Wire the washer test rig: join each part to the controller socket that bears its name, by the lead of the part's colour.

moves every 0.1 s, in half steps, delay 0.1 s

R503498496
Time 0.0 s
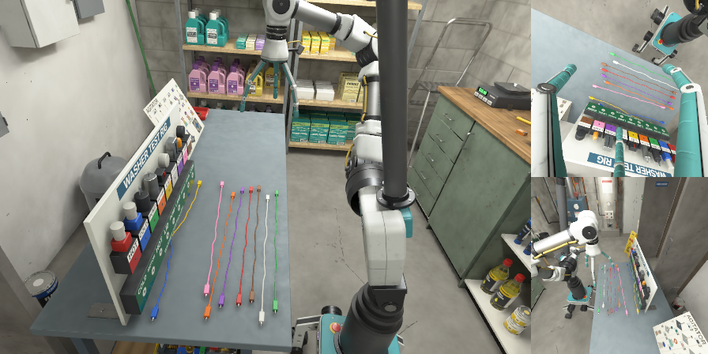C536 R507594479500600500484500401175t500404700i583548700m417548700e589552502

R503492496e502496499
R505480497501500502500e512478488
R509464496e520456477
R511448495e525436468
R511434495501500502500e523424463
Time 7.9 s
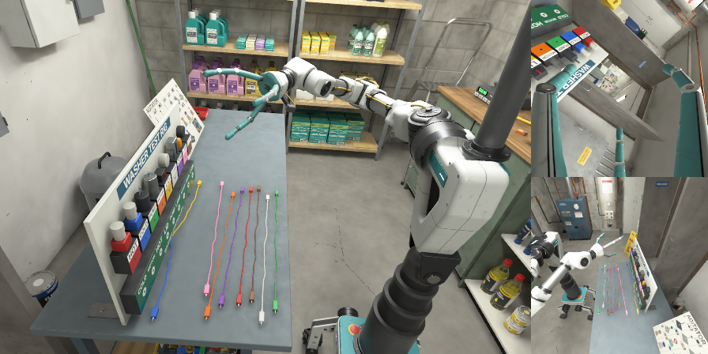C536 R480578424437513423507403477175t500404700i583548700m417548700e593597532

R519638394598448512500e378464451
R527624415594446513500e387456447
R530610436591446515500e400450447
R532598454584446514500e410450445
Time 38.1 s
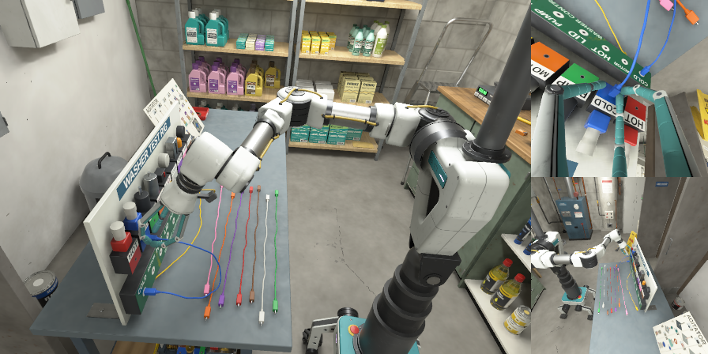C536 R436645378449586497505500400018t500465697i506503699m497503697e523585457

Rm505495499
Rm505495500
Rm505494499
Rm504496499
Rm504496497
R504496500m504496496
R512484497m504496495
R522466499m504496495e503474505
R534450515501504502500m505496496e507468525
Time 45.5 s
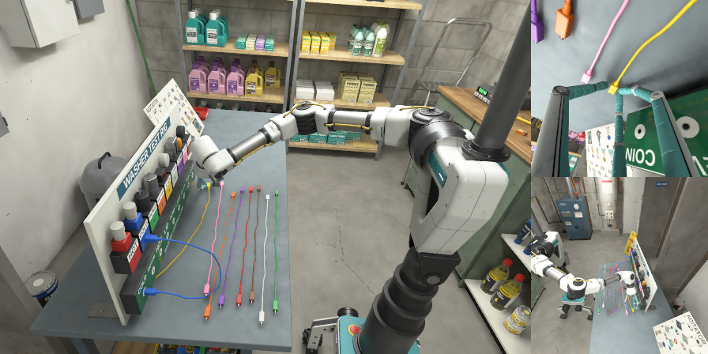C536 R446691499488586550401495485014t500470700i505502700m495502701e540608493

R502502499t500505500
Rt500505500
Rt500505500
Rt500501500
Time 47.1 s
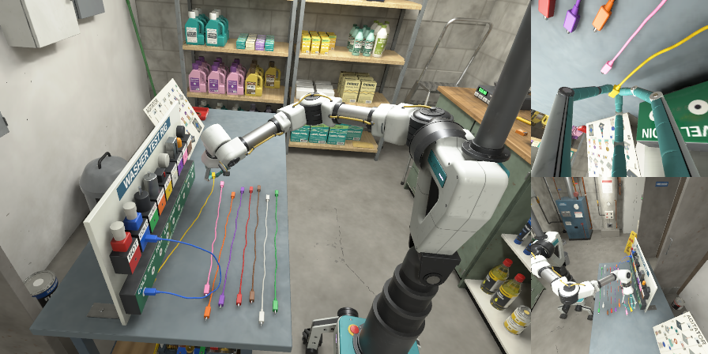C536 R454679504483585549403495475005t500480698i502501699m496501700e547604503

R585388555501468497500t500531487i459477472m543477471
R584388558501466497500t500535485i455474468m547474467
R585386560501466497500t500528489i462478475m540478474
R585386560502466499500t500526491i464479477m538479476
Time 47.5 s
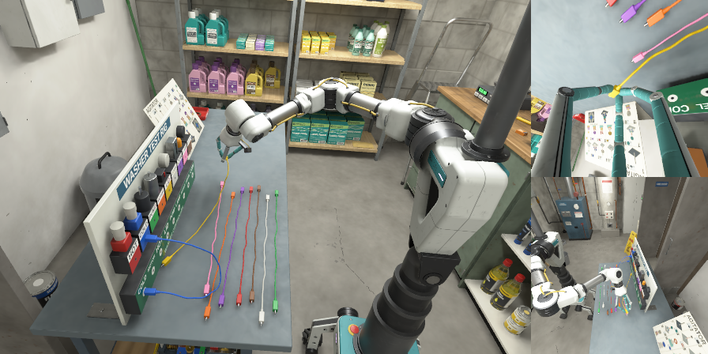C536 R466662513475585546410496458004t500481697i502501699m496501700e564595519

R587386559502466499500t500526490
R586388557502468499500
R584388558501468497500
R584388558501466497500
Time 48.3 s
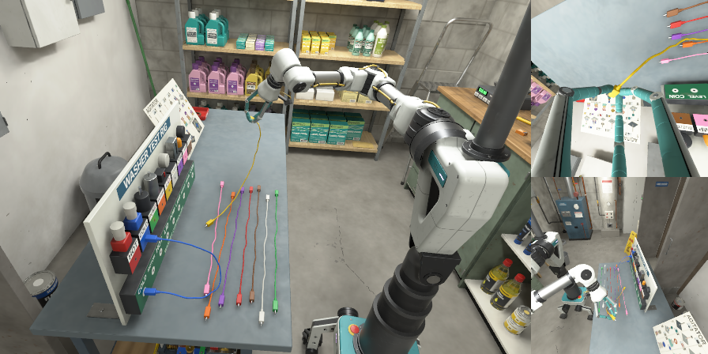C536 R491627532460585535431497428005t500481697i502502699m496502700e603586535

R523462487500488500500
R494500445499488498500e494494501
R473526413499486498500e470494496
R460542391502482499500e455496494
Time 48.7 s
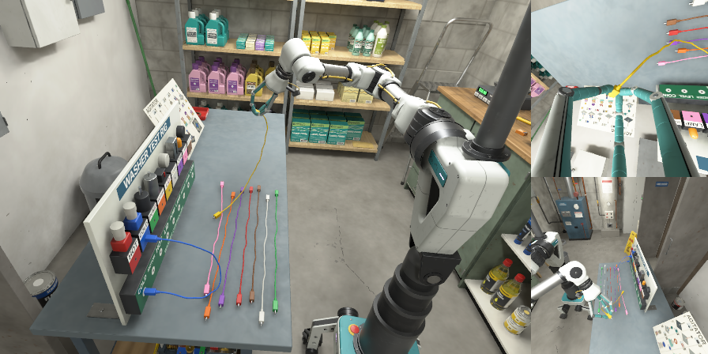C536 R494622529458585531437497422005t500481697i502502699m496502700e609585535

R454550378502480499500
R454554373500480500500
R454554372500478500500
R454556372500478500500
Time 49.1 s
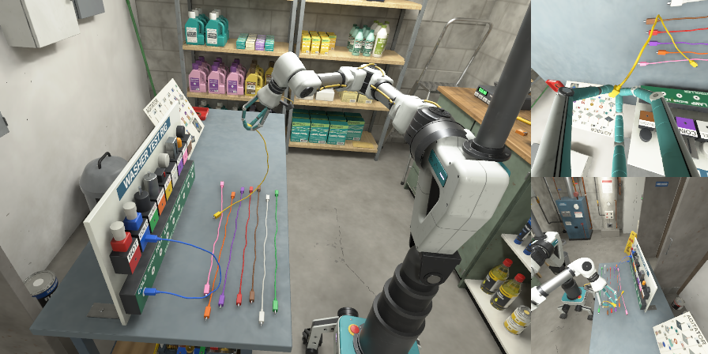C536 R487630510455585527445498416005t500481697i502502699m496502700e600584534

R453556370500478500500e425508480
R454556372500478500500
R455554371500478500500
R455554371500478500500
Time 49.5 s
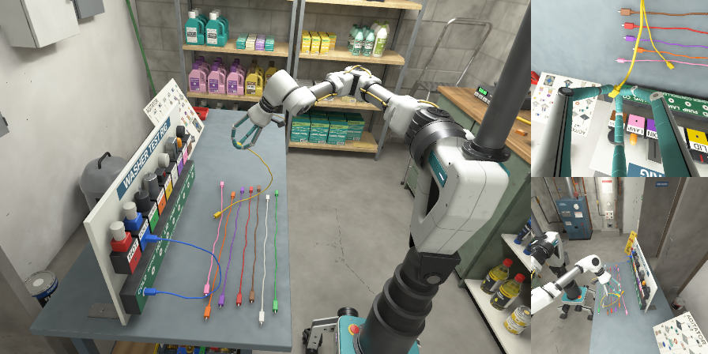C536 R479640490453585522456499410005t500481697i502502699m496502700e587586530

R455554371500478500500
R455554371500478500500e413520455
R455554371500478500500e416520453
R457554370500478500500e416522447
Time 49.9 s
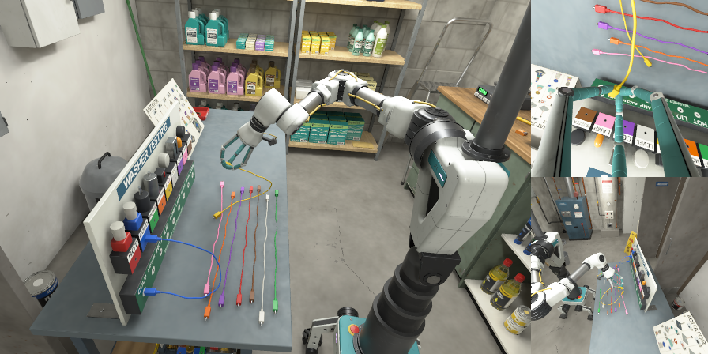C536 R472647472451585517465499406005t500481697i502502699m496502700e572589524

R457556370500478500500e415526440
R457556370500478500500e418528437
R457554370500478500500
R457554370500478500500
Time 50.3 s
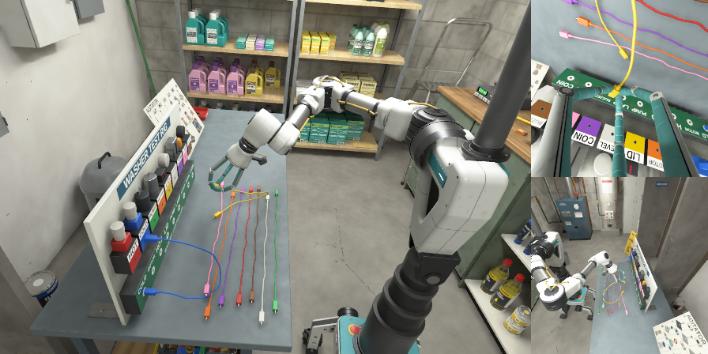C536 R465657451450586512477500403005t500481697i502502699m496502700e558592514

R455554371500478500500
R454556372500478500500
R451554375501478502500e434530416
R445550387501480502500
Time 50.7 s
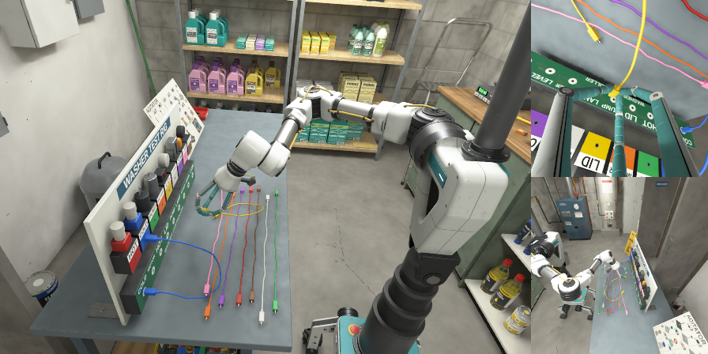C536 R456667428449586505490500401005t500481697i502502699m496502700e545597502

R441544402499482503500
R442534428498486501500
R448524454
R464512475
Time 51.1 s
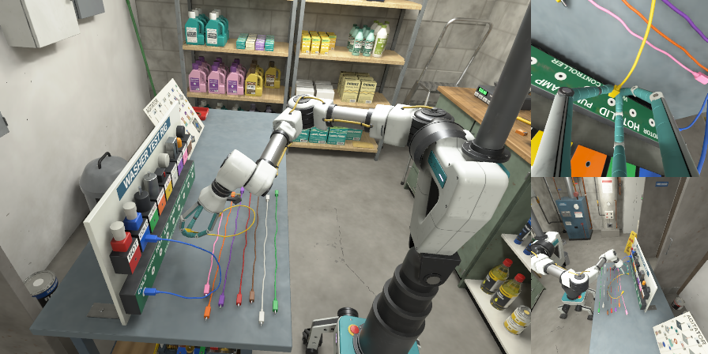C536 R448674414449586501499500400005t500481697i502502699m496502700e536601489

hold
R493500494
hold
hold
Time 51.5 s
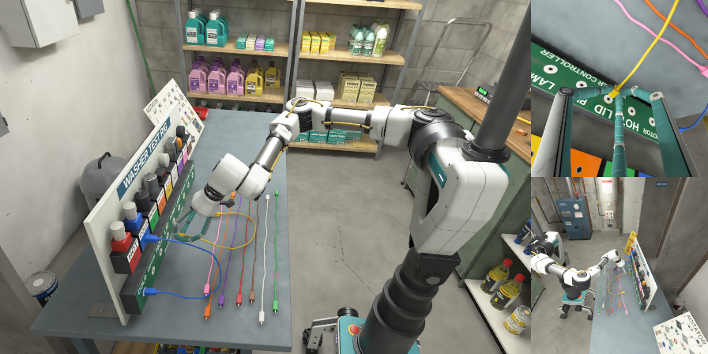C536 R443676411449586499500500400005t500481697i502502699m496502700e534602485

hold
hold
hold
hold
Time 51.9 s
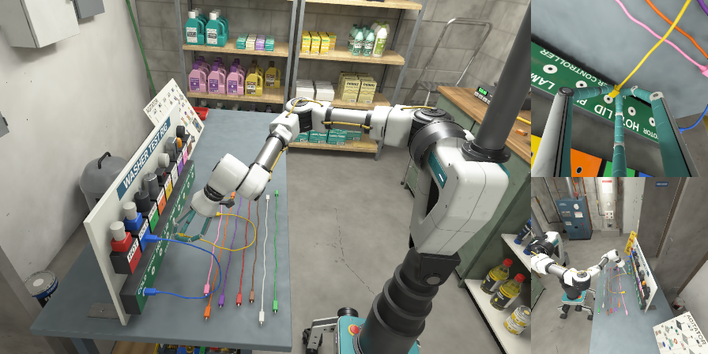C536 R443676411448586499500499400005t500481697i502502699m496502700e534602485

hold
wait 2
R497498497501496502500
R490498498501494502500
R486498498
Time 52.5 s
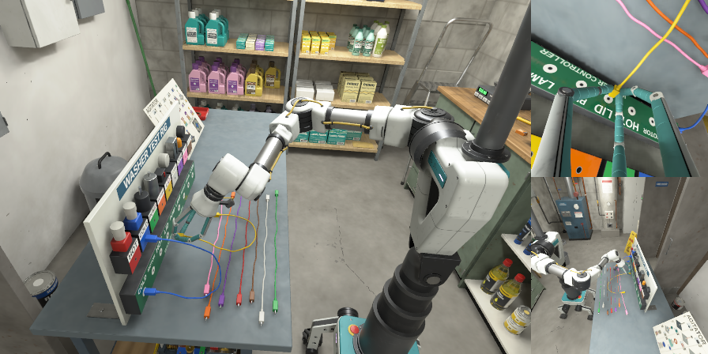C536 R443676411448586499501500400005t500481697i502502699m496502700e534602485

R486498498
R486496498
R488496497
R490496498
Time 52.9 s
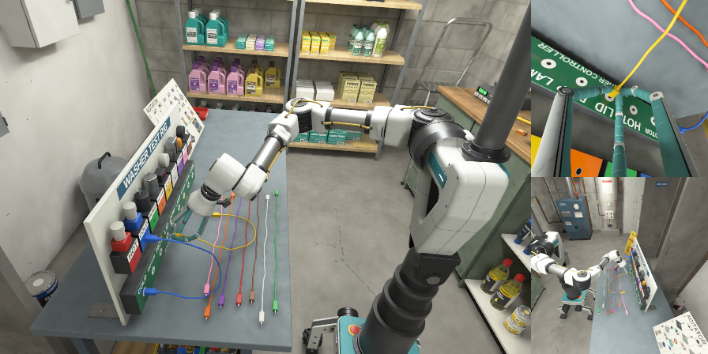C536 R440676411448585498503500400005t500481697i502502699m496502700e534602484

hold
Rt500529489i461477474m541477474
Rt500533487i457475470m545475469
Rt500536484i452472465m549472464
Rt500538483i451471463m551471462
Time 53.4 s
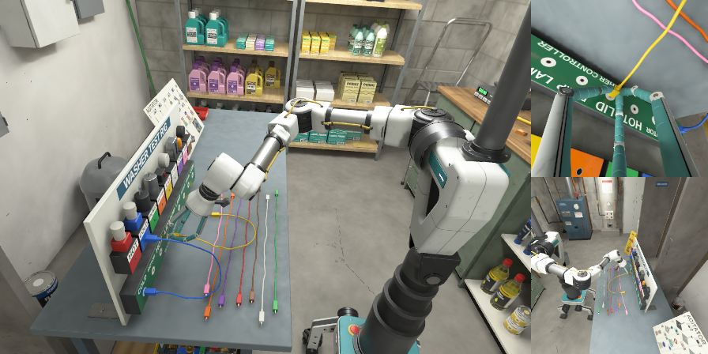C536 R439676411448585498503500400004t500481697i502502699m496502700e533602484

R495498498
R481498498
R469500499
R467498500
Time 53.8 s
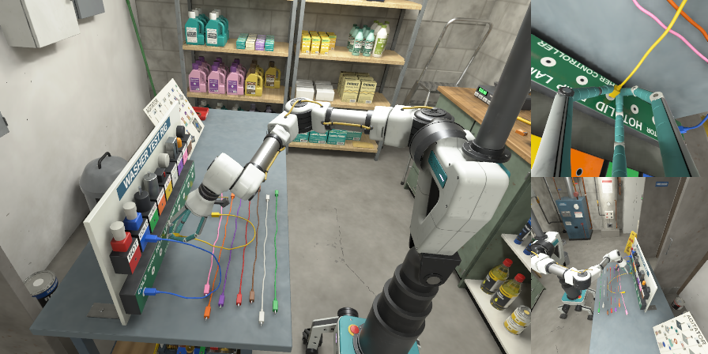C536 R439676411448586498503500400004t500482697i502502699m496502700e533602483

R474498501501498502500i450471462
R490498498
R499498498
R501498497
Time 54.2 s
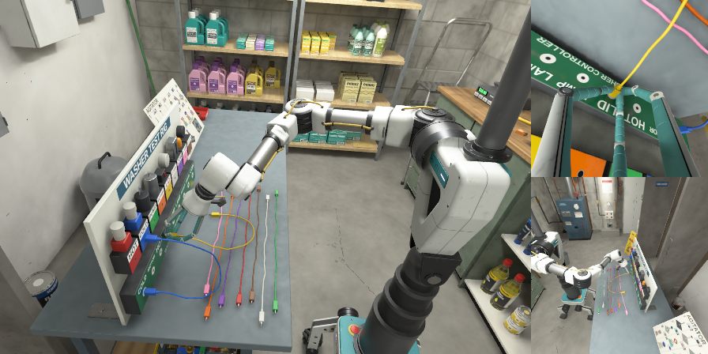C536 R437676411449586498503500400004t500482696i503502699m497502699e532602482

hold
hold
hold
Rt500507497i477487487m523486487
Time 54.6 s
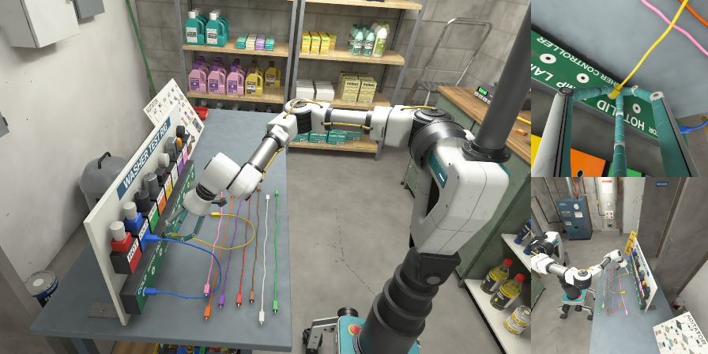C536 R437676411448586498503500400004t500482696i503502699m497502700e533603482

Rt500483500i500500498m500500498
Rt500483500
Rt500481501i499501499
Rt500491501m502499499
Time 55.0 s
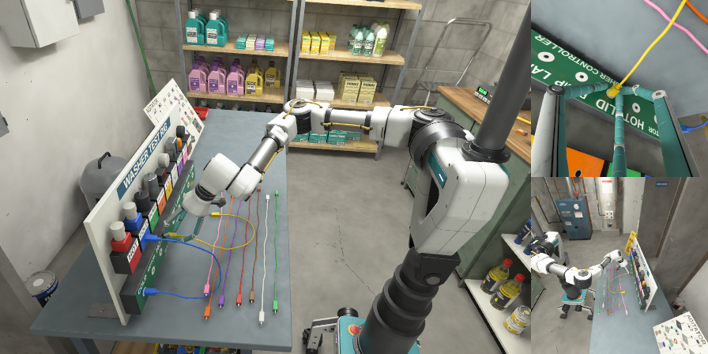C536 R437676410448585498504500400017t500466696i506502698m496503698e532603482

Rt500500501m504498498
Rt500505501m505496498
Rm507495497
Rt500502500
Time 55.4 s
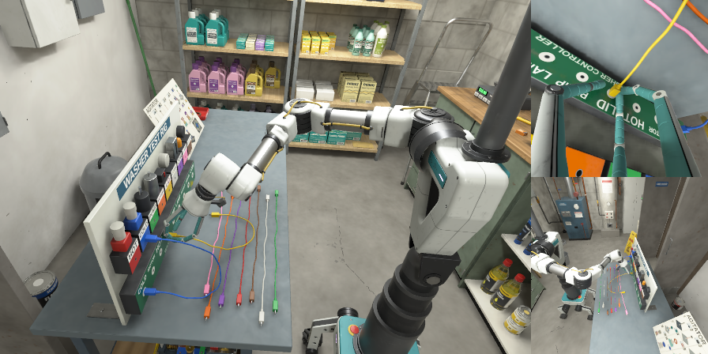C536 R437676411448585498504500400019t500464698i506503699m496503698e533603482

Rt500499500m503498499
Rt500497501m501499499
Rt500497501
Rt500498501
Rm503498499
R502494499t500499500m505496498
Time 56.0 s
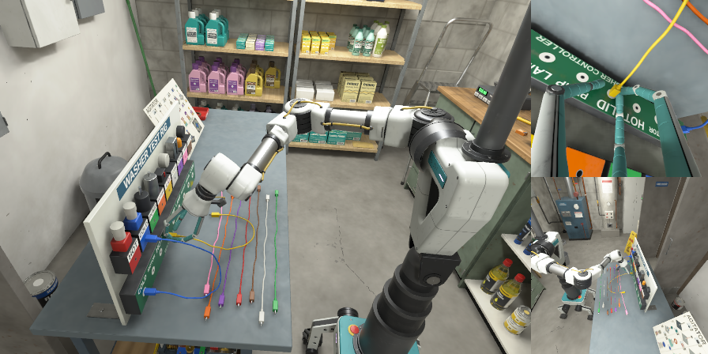C536 R437676411448585498504500400021t500461699i506503699m495503698e533603483

R510484498m506495498
R521468497m503497499e502480510
R541454503500498500500e511468528
R560446516500492500500e526468552
R584456538499484498500i496498498m502500499e547472582
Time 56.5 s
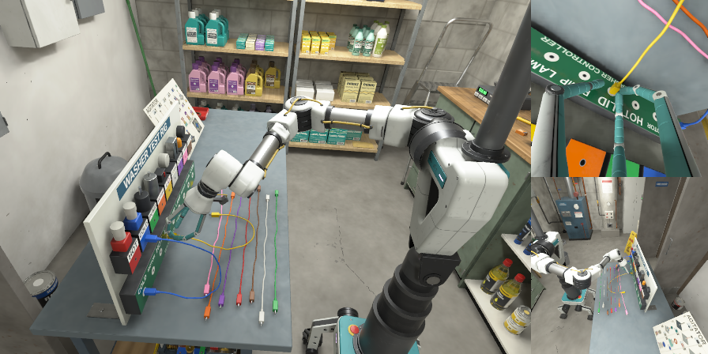C536 R439672411448585498504500400021t500460699i506503699m496501698e533600484

R600468559499476498500i497499499
R613482573499470498500
R617492580499466498500
R618498582499464498500
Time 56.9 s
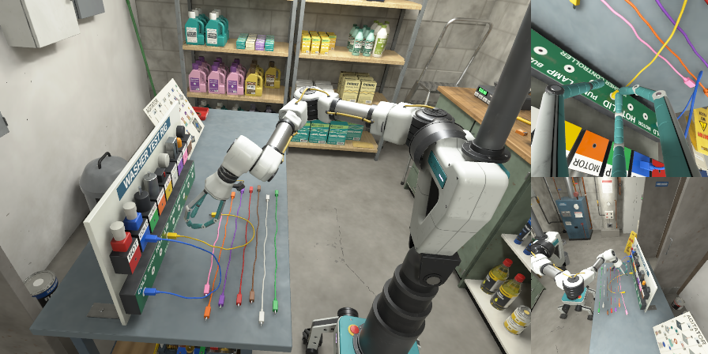C536 R453667419449585492515500401021t500460699i506502699m496501698e543596499

R617504585499464498500m502501500
R617508585499464498500
R617508585498466496500
R617510585497466497500
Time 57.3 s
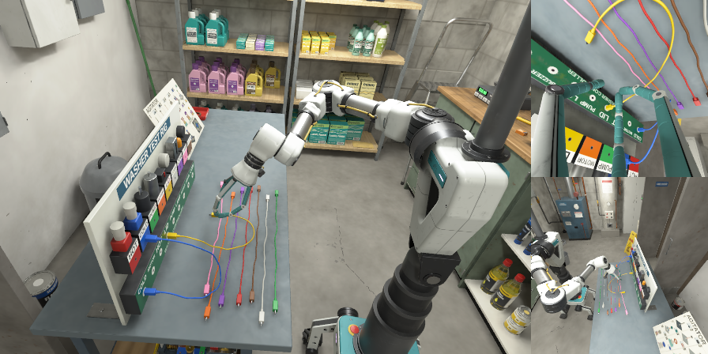C536 R472667432451586482534499406021t500460699i506502699m495501698e562596518

R617510585497466497500
R615510586499466498500e654482561
R614510584499466498500
R614510584499464498500
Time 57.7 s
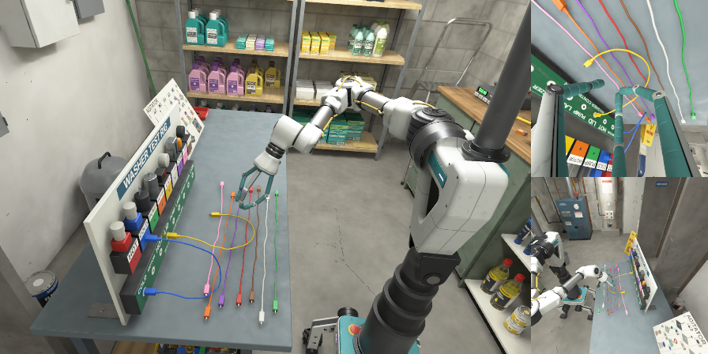C536 R491669445457586472551498414021t500460699i506503699m495501699e586595530

R614512584499464498500
R614512584497464499500
R613512582499466498500
R613514582499466498500
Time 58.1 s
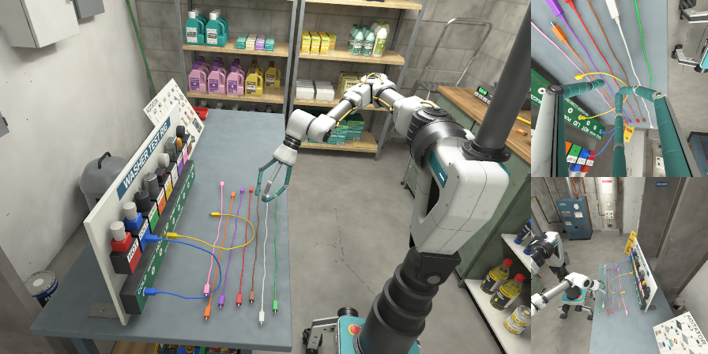C536 R507671457462586465564497423021t500460699i506503699m495501699e610592535

R612518580499464498500
R611524578499464498500
R604532573499466498500
R586540557499474498500
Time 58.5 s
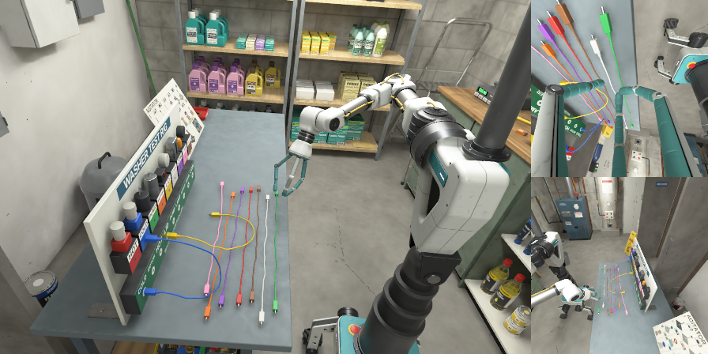C536 R527675472471586457579496439021t500460699i506503699m495501699e632591535

R563544541
R537534523e527504496
Re514506498
R508506503
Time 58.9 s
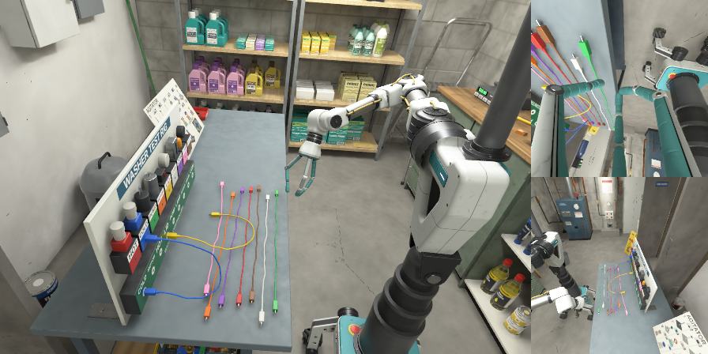C536 R539681480477585453585495448021t500460699i506503699m495501699e641591533

hold
R502500499500498500500
R501498497
hold
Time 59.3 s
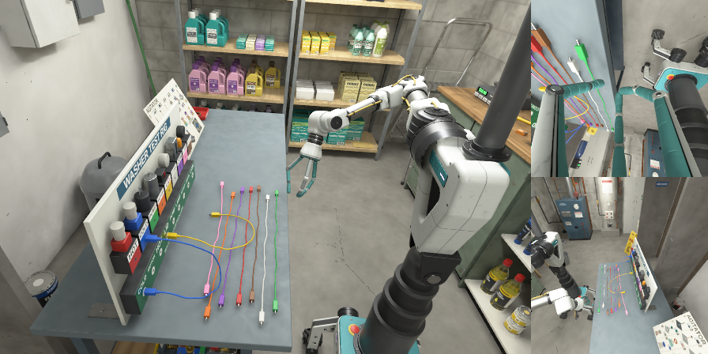C536 R540682480477585453585495448021t500460699i506503699m495501699e642591533

hold
R485478492500506500500
R466462485500514500500
R436456472500528500500
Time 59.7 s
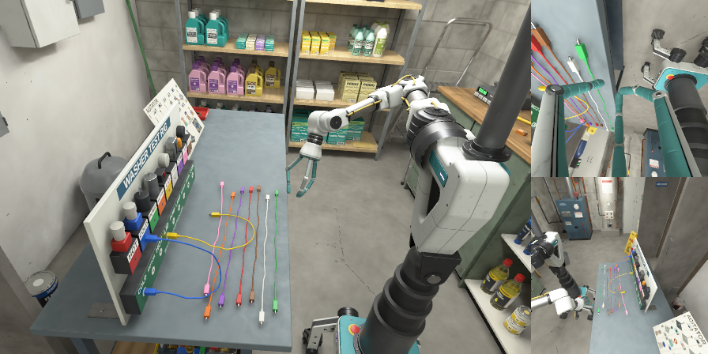C536 R539682480477585453585495448021t500460699i506503699m495501699e642591533

R412464464502538499500
R395476454500544500500
R387486451501548502500
R382492451501548502500
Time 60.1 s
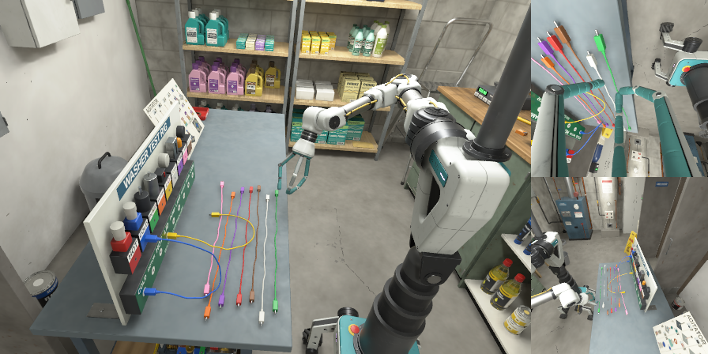C536 R527676476470586458575494434021t500460699i506503699m495501699e633591535

R384494450501550502500
R382496451499550503500
R382496449499550503500e375510492
R382496449499550503500
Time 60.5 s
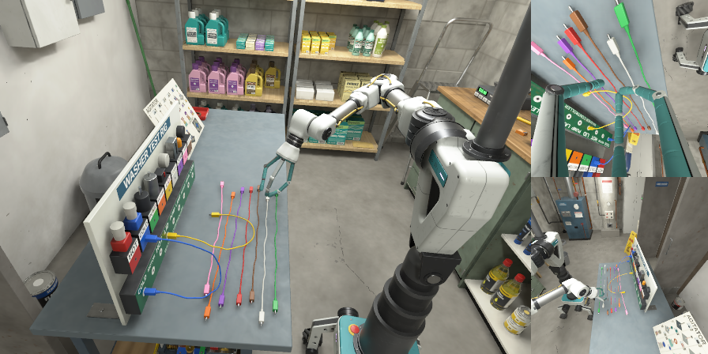C536 R507676470460586468555495417021t500460699i506503699m495501699e615593536

R382496449501550502500
R382498451500552500500
R382502451501550502500
R382506451499550503500
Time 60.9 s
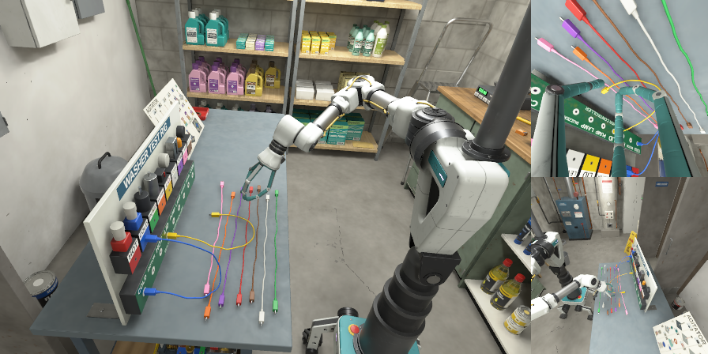C536 R488676463453586480531495405021t500460699i506503699m495501699e593595532

R388516453499546503500
R409528461499536503500
R436536470501524502500e430524458
R466530483
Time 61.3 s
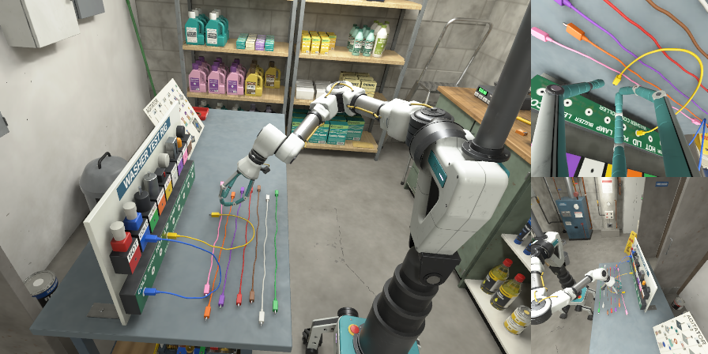C536 R469678457449586492506495400021t500460699i506503699m495501699e572600524

R485516492
hold
hold
hold
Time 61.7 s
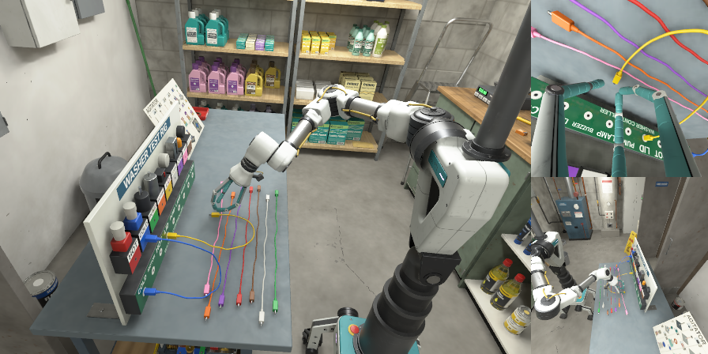C536 R465682455449586495501495400021t500460699i506503699m495501699e567601520

hold
R499512498t500504501i497499501m503500501
R499524498
R499538498t500505500i496499500
R499542498t500506500
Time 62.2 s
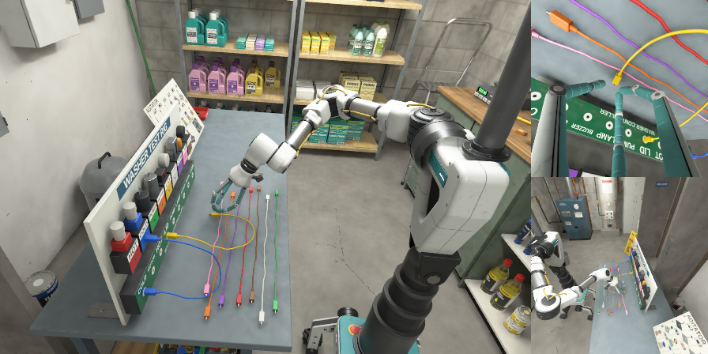C536 R464684455449586495501495400019t500464700i506503700m495501700e567602520

R499538498t500506500
R502534499t500505500
Rt500506500
R502512499t500506500
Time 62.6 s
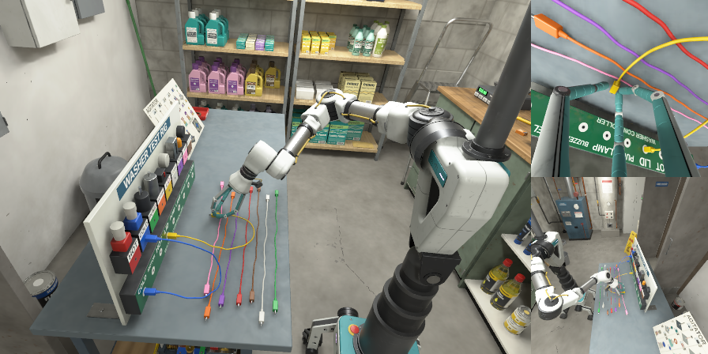C536 R464691455449586495501495400014t500471700i505503701m495501700e566606519

Rt500506500
Rt500506500
R501500497t500508497i488493494m513494494
Rt500517493i476486487m525487487
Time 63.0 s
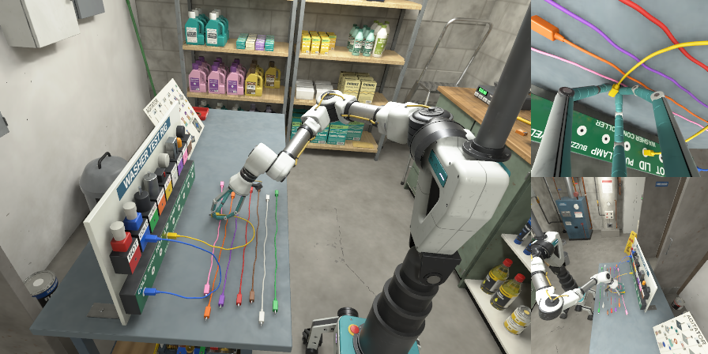C536 R464692455448586495501495400010t500477700i505503700m495502700e566607519

Rt500522491i469483482m531483482
Rt500517495i475486487m526486487
hold
hold
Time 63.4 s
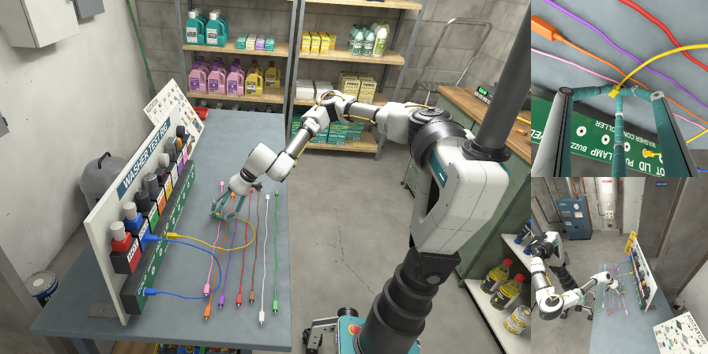C536 R464692455448586495501495400005t500480698i503501699m496501699e566607519

R500482496t500525491i466481480m535481479
R498462492t500527490i463480478m538479477
R492434482t500527490i463479477m538479476
R485412467502500499500e477458493
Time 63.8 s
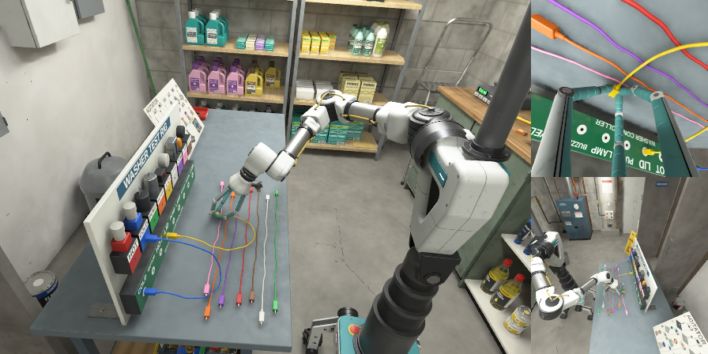C536 R464691455448586495501495400005t500480698i503501699m496501699e566606519

R476394449e460450481
R470386435504500500500e445444468
R467380425504500500500
R466378421504500500500
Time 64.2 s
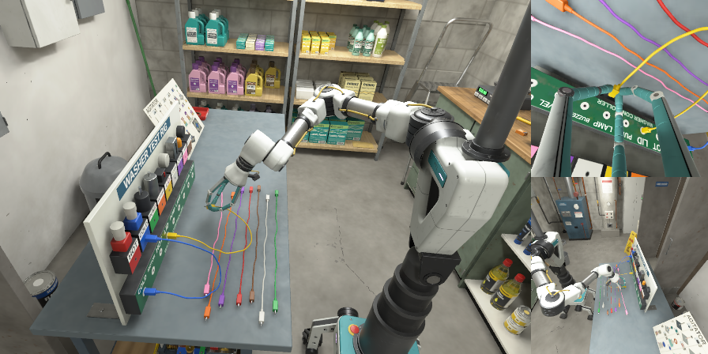C536 R461676449448586496501496400005t500480698i503501699m496501699e561599516

R464378418504500500500
R462382418504502500500
R456392425504502500500
R452406434
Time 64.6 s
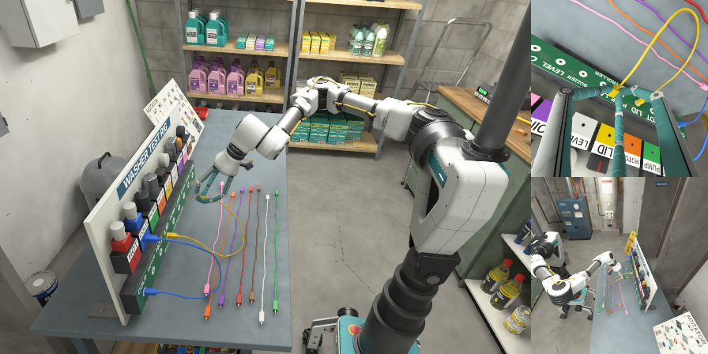C536 R455657436448586498501498400005t500480698i503501699m496501699e550590508

R448432454
R449458471502500499500e467476458
R462480485e478488471
Re489494485
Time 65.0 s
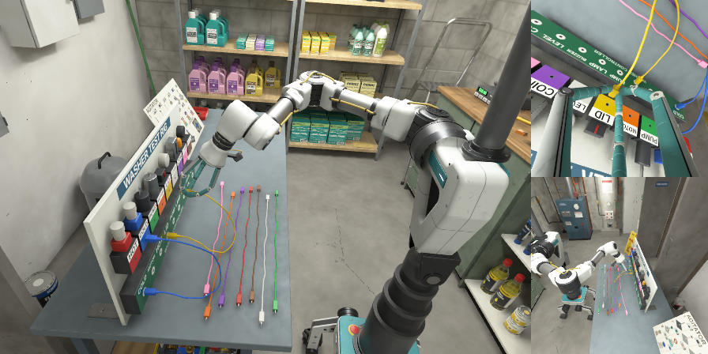C536 R446645428449586500500500400005t500480698i503501699m496501699e542584499

R492496497501500502500
hold
hold
hold
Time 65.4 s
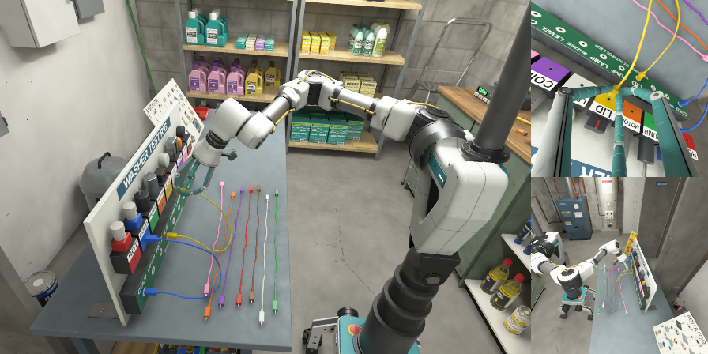C536 R444644428449586500500500400005t500480698i503501699m496501699e541583497

R496498495
R490498493
R486498493
R484498494
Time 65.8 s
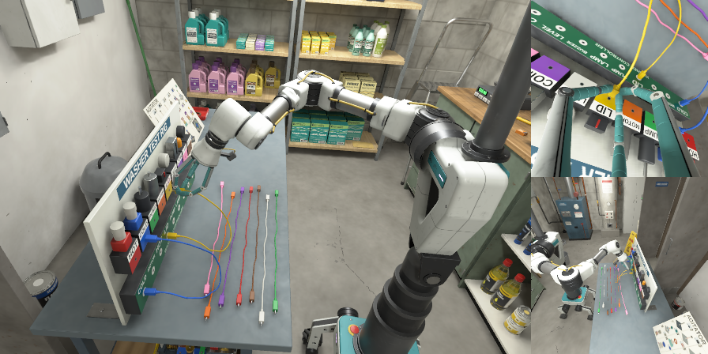C536 R443644427448586500500500400005t500480698i503501699m496501699e540583497

R485498496
R486498498
hold
Rt500529489i461478475m540478474
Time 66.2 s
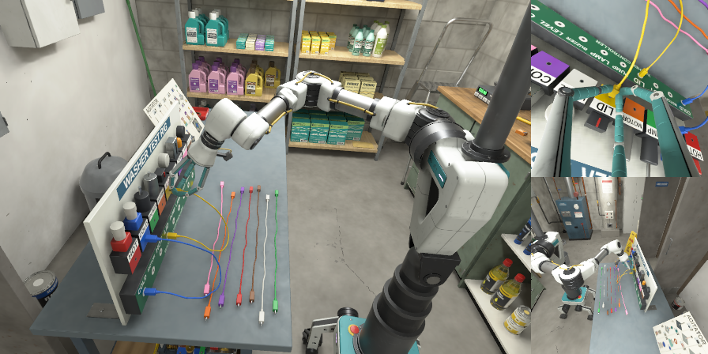C536 R440644427449586500500500400005t500480698i503501699m497501699e539583495

R496498497t500533486i456476470m544475469
Rt500537484i452473465m548473465
Rt500538483i450472463m550472462
hold
